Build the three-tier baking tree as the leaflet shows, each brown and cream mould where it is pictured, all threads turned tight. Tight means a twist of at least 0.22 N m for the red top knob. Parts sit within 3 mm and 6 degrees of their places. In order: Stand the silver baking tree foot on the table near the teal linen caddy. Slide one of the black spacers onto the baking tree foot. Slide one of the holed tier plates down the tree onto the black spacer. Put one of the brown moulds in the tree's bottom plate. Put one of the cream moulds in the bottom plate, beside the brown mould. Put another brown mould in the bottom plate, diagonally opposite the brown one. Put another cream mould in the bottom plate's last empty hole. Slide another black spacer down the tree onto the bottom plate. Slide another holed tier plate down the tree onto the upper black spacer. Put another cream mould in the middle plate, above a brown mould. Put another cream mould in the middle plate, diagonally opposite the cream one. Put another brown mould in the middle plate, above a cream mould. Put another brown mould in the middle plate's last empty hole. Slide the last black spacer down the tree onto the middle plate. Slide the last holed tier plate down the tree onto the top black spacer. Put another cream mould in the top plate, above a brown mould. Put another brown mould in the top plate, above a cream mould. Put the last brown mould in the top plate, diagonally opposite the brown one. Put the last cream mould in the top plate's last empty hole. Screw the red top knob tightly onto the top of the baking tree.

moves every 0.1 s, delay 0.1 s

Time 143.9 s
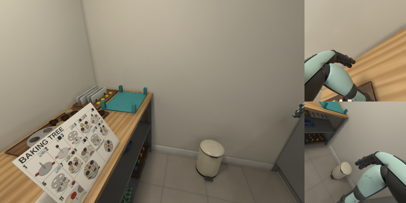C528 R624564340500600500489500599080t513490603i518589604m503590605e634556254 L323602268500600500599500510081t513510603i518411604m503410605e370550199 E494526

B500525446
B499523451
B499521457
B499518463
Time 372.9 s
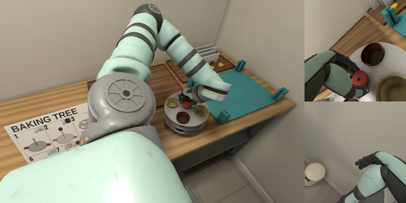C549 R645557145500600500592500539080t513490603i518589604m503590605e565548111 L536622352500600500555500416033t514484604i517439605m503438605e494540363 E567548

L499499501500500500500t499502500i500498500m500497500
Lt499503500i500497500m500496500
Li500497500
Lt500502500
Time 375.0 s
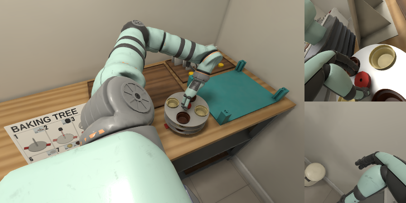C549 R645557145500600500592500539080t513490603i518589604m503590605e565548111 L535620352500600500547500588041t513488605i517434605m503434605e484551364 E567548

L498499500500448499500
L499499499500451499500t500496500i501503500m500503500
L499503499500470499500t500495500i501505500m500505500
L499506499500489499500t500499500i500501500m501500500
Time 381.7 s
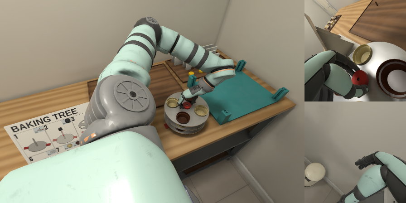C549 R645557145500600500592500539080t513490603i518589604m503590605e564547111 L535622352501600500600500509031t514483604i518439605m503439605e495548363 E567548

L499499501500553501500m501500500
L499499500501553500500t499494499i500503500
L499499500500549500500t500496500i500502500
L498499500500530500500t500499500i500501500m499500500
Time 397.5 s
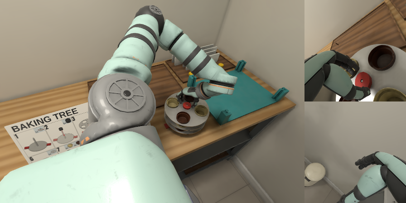C549 R645557145500600500592500539080t513490603i518589604m503590605e565547111 L536620353500600500585500447041t514488605i518434605m503434605e496541363 E567548

L498499500500447500500
L498499500500447499500
L498499500500447499500
L498499500499448500500i499500500
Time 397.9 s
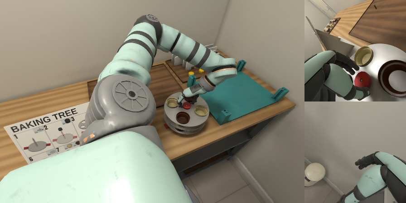C549 R645557145500600500592500539080t513490603i518589604m503590605e564547111 L535620352500600501597500526041t513488605i518434605m503434605e494547363 E567548

L498499500499448500500
L498499500500447499500
L498499500500447499500
L498499500500447499500
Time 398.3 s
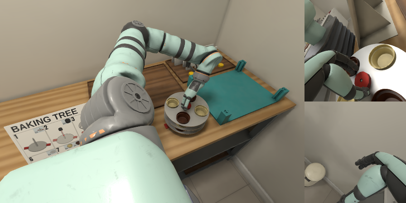C549 R645557145500600500592500539080t513490603i518589604m503590605e565547111 L535620352499600500547500588041t513488605i517434605m503434605e484551364 E567548

L498499500500448499500
L499500500500451499500t500497500i500503500m500503500
L499503499500470499500t500498500i500501500m500501500
L499507499500490499500t500493499i500504500m500502500
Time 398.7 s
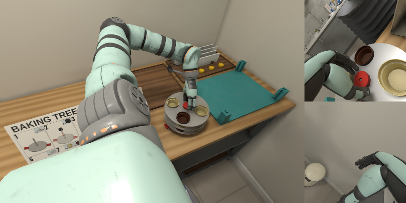C549 R645557145500600500592500539080t513490603i518589604m503590605e565547111 L536620352499600500476500597038t513486605i517436605m503435605e470548362 E567548

Lt499496500m500503500
L500501500t500496500i500503500m500502500
Lt500492499i500506499m500503500
L499499500500504500500t501488497i500508498m500504499
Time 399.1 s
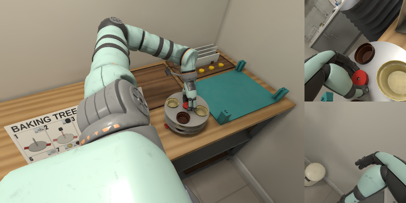C549 R645557145500600500592500539080t513490603i518589604m503590605e565547111 L535622352500600500472500596033t513483604i517438605m503437605e468548362 E567548

L498500500500523500500
L498500500500543499500t500488498i500509499m500505499
L499499500500552500500t501488498i500509499
L499499500501553501500
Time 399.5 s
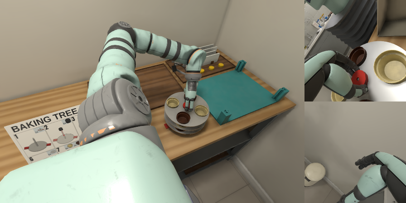C549 R645557145500600500592500539080t513490603i518589604m503590605e565547111 L535622352501600499515501599031t513482604i517439605m503438605e474551363 E567548

L499499500501554500500t501489498i500507498
L499499500501554500500t501492499i500505499m501503500
L499499500501553501500t500495499i500503499m501502500
L499499500501554501500t500496499i500502500m500501500
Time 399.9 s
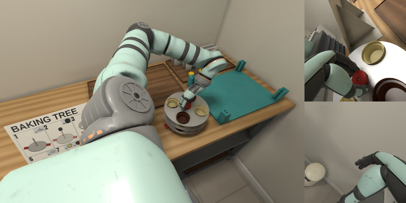C549 R645557145500600500592500539080t513490603i518589604m503590605e565547111 L535622352501600500582500557031t514483605i518439605m503439605e488552364 E567548

L499500500500554500500t499497500
L499499501500554500500i500501500
L499499501501553500500t499495499i500502499
L499499500501553500500t499496499i500502500
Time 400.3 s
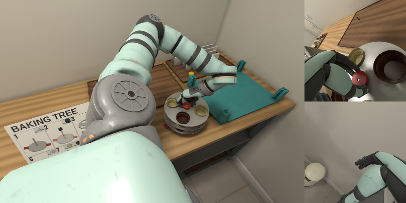C549 R645557145500600500592500539080t513490603i518589604m503590605e564547111 L535622352500600500598500478032t514483605i517438605m503439605e496547363 E567548

L498499499500553500500t499497499
L498499499500549500500t498498500i500501500
L498499499500531500500t499499500i500500499
Lt499500500i500499500m500499500
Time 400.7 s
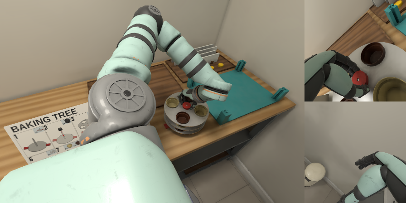C549 R645557145500600500592500539080t513490603i518589604m503590605e564547111 L536622352500600500557500418032t515484605i518439605m503439605e495541363 E567548

L498499500500501500500t500501500i500498500m500498500
Lt499502500i500498500m500497500
Lt499502500i500497500m500497500
Lt499503500m500497500
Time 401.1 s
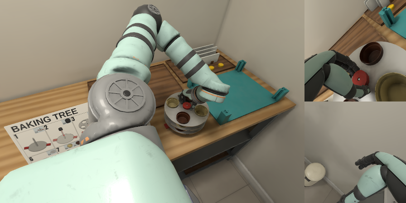C549 R645557145500600500592500539080t513490603i518589604m503590605e565547111 L536622352500600500554500416036t515486605i518437605m503437605e494540363 E567548

hold
Li500499500m500498500
Lt499500500i500499500
hold
Li500499500
Lt499500500
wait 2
R499500501
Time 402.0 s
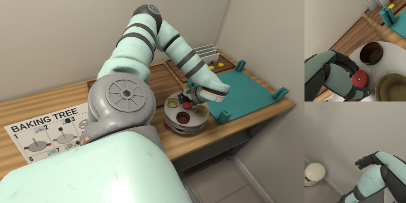C549 R645557145500600500592500539080t513490603i518589604m503590605e565547111 L536622352500600500554500416041t513488605i518434605m503433605e494540363 E567548

R501505504500497499500
R505515511501493498500
R510526522503489496500e506517503
R513536534504485494500e508522505
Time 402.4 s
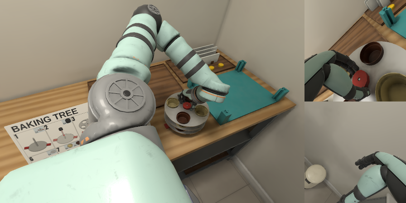C549 R647562149502600502589497546080t513490603i518589604m503590605e566550112 L536622352500600500554500416041t513488605i518434605m503433605e494540363 E567548

R514545548507481493500e512529509
R511550566510478491500e515536514
R505551585514475488500e517539519
R495549603518474487500e519541525
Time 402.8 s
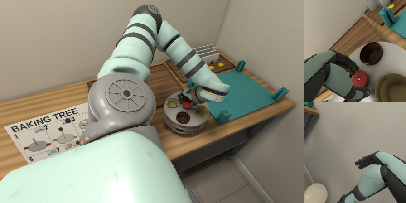C549 R653583174511598515570482569080t513489603i518589604m503590605e571562116 L536623352500600500554500416041t513488605i518434605m503433605e494540363 E567548

R481542618522474486500e521542532
R464532629525475486500e522541539
R447520632527477487500e522538546
R431509628528480489500e521533551
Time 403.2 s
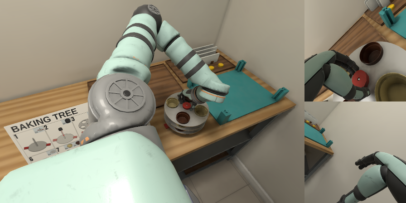C549 R642600228516585551534447578080t513489603i518589604m503590605e580578130 L535622352500600500554500416041t513488605i518434605m503433605e494540363 E567548

R417501617527483492500e519527555
R408496601525486495500e516522557
R404493582521489497500e513518557
R403493564516490498500e509513555
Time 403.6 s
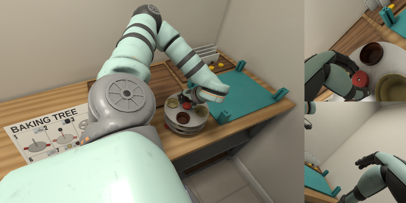C549 R606600276508558581511418557080t513489603i518589604m503590605e590589152 L535623352500600500554500416041t513488605i518434605m503433605e494540362 E567548

R409496546511492499500e506508551
R419499530507494499500e504503544
R432503517504496498500e503500538
R446504509502497497500e502498530
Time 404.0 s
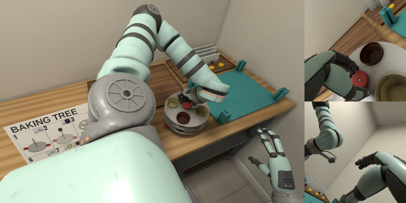C550 R569599295501545589504411545080t513489603i518589604m503590605e593593174 L535623352500600500554500416042t513488605i518434605m503433605e494540362 E567548

R461503503501497498500e501497522
R476502500e501496514
R489501499500499499500
R496499499
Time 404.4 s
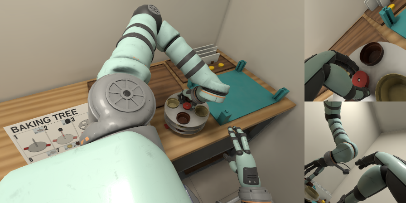C550 R555602297499544590500410544080t513489603i518589604m503590605e593592184 L536623352500600500554500416042t513488605i518434605m503433605e494540362 E567548

hold
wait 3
R499498498
R499497497
hold
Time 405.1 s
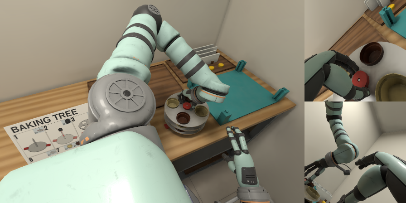C550 R554601297499544590499410544080t513489603i518589604m503590605e593592185 L536623352500600500554500416042t513488605i518434605m503433605e494540362 E567548

hold
R496503502t500501501i500499501m500498500 L499494499
R493508505t500507501i500493501m500493500 L500490499500497500500
R491512508501501500500t500511501i500488501m500488500 L499492499500478500500
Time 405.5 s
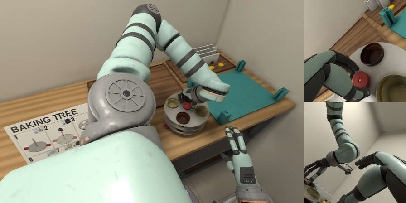C549 R553603298499544590500410544080t513491604i518588605m503588605e593593186 L536621352500600500554500416042t513488605i518434605m503433605e494540362 E567548

R489516510t500515501i500490500m500488500 L499496499500457500500
R489517511501502500500t500513500i500494499m500488500 L499499499500448500500
R490517511t500512500i500493499m500488500e487512513 L500499499500447500500
R489516510501501500500t500512500i500490500m500488500e488510514 L499498499500447500500
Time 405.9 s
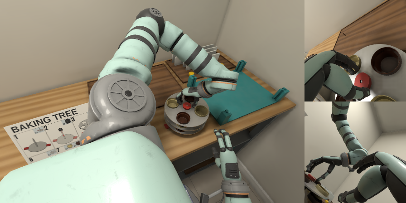C549 R549610303501542591501409542055t513507605i518575606m503573605e587599190 L536620352500600500594500465042t513488605i518434605m503433605e496542362 E567548

R489516510501502500500t500512500i500489500m500488500e486511513 L498498499500447500500
R489516511t500510500i500488500m500489500 L498498498500447500500
R490515512t500503500i500495500m500495500 L499498498500448500500
R492515514500501500500t500503500i500494500m500496500 L499499498500448500500
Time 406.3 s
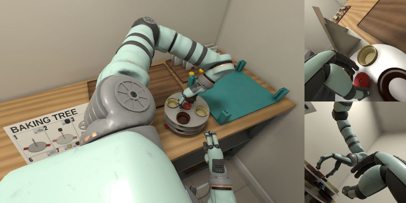C550 R544618308503541591501409541028t513519605i518561606m504559605e581604196 L535620352500600500589500545042t513488605i518434605m503433605e493548363 E567548

R494514515t500501499i500497499m500499499 L499499499500447499500
R496512516500501500500t500507498i500494498m500497499 L499499499500447499500
R498510516t500501500i500498500m500499500 L499499498500447499500
R500507513t500506499i500496500m500498500 L499498498500447499500e465487497
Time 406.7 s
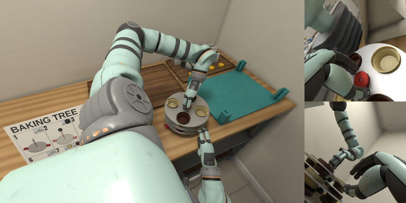C550 R542624316504541591502409541020t513523604i518556604m504556605e574606203 L536620352499600500529500596042t513488605i518434605m503433605e481552363 E567548

R500504509t501510498i500493499m500497499 L499499498500451499500t500497500i500503500m500503500
R500501504t500498500i500501500m500501500 L500502498500470499500i500501500m500501500
L499506498500490499500t500492499i500504500m500503499
Rt499493502i500505501 L500505498t500496500m500504500
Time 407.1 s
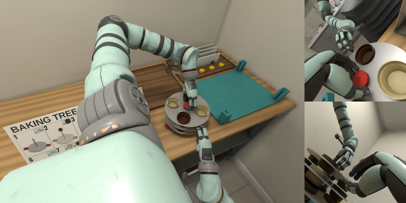C550 R543626319504541591502409541015t513527603i518553605m504555604e572606207 L536621351499600500472500596038t513486605i518436605m503435605e469546361 E567548

Lt500495499i500503500m500502500
Lt501491498i500506499m501503499
L498499499500504500500t501488497i500508499m501503499
L498499499500523500500
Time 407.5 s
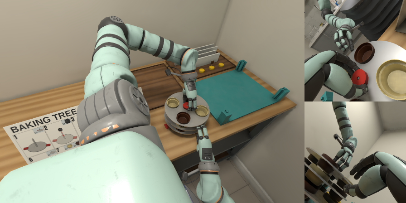C550 R543626320504541591502409541022t512522605i518557605m504557605e572606207 L536622351500600500472500596031t513481604i518438605m503437605e468547361 E567548

L499499499501543500500t501487497i499511498m500506499
L500499499501552500500t502486497m500507499
L499499499500553500500t502487497
L499499499500554500500t501488497i500509498m501505499
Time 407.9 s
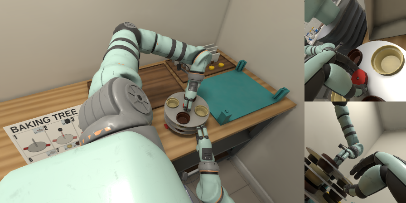C550 R542626319504541591502409541022t512521605i518557605m504557605e571606207 L535622352501600500535500594030t513481604i517438605m503438605e478552363 E567548

L499499499501554500500t501490498i500507499m501504499
L499498499502553500500t501493499i500505499m501503499
L499498499501553501500t501494499i500504499m500502499
L499499500501553501500t501494499
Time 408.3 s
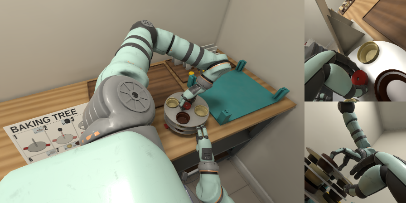C550 R542626320504541591502409541022t512521605i518557605m504557605e571606207 L535622352501600500592499538031t512482604i517439605m503438605e491551363 E567548

L499499500501553500500t501494499i500502500m500501500
L499498499500553500500t502491499i500503500
L500499500500552500500t502489498i500505499m501502500
L500499500500553500500
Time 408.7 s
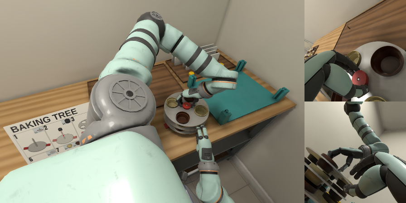C549 R542626320504541591502409541022t512521605i518557605m504557605e571606208 L535622352500600500591500459032t513483604i517439605m503438605e497545362 E567548

L499498499501549500500t500493499i500503500
L499498498501530500500t499498500i500501500m499500500
L498499498500510500500t498501500i500498500m499498500
Lt498502500i500497500m499497500
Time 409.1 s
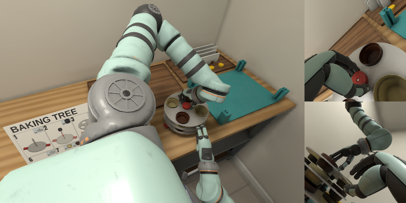C550 R542626320504541591502409541022t512521605i518557605m504557605e571606207 L536622352500600500554500416031t516483605i517440605m503439605e495540362 E567548

Lt498502500i500497500m500497500
Lt498502500i500497500m500497500
Lt499503500i500497500m500497500
L500498499m500498500
hold
Lt499500500
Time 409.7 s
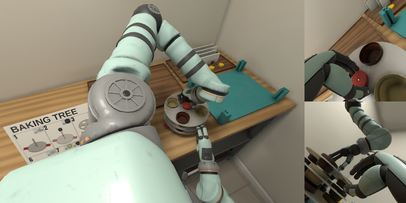C550 R542626320504541591502409541022t512521605i518557605m504557605e572606207 L536622352500600500554500416040t514487605i517435605m503434605e495540362 E567548

Lm501500500
Li500499500
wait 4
L500498497
hold
hold
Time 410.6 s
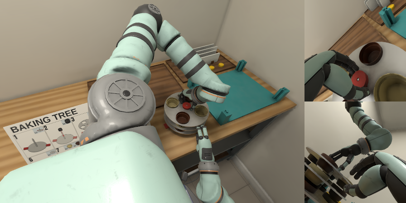C550 R542626320504541591502409541022t512521605i518557605m504557605e572606207 L536622351500600500554500416041t513487605i517434605m504434605e495540362 E567548

hold
R499498503 L498494499
R499499508 L498490500500496500500
R499499514 L498492500500477500500
R500498518t500504500i500498500m500498500 L499496499500457500500
